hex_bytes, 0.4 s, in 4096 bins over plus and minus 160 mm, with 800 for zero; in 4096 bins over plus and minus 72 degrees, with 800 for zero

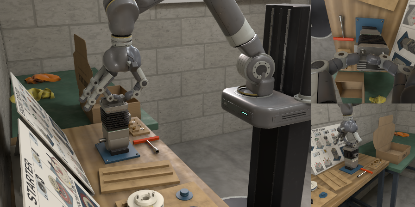R -110 326 989, -5 99 12, -92 0 -39, 13, tips 0 -19 158, 30 117 163, 0 17 160, -30 118 163. Base. Camera 1364, -1 33 95, 100 2 0

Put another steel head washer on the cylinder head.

5776A066B800800800EA78008008008008327D280080080080083B7C6800800800
